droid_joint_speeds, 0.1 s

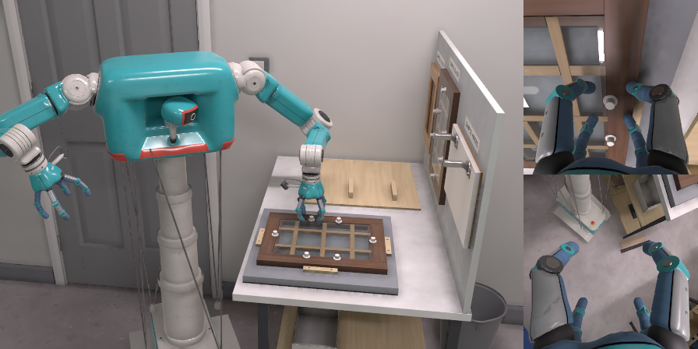R joints 31 69 -19 109 100 -94 41, 392 -332 1068, -6 42 -91, 100 -3 -8, 112, tips 0 -63 123, 63 0 123, 0 62 123, -63 0 123. L joints -6 53 -12 120 48 -93 49, 290 414 861, 3 2 -100, -94 -35 -3, 60, tips 0 37 123, 36 0 123, 0 -36 123, -36 0 123. Torso joints 551. Base. Camera 1846 -202 1769, -88 25 -41, 28 96 -1

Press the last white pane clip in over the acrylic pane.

[0.00, 0.00, 0.00, 0.00, 0.00, 0.00, 0.00, 0.11, 0.000, 0.000, 0.000, 0.000, 0.000, 0.000, 0.000, 0.000, 0.000, 0.000, 0.000, 0.000, 0.03, 0.12, 0.22, 0.26, 0.24, -0.24, 0.15, 0.53, 0.000, 0.000, 0.000, 0.000, 0.000, 0.000, 0.000, 0.000, 0.000, 0.000, 0.000, 0.000, 0.000, 0.000, 0.000, 0.00]
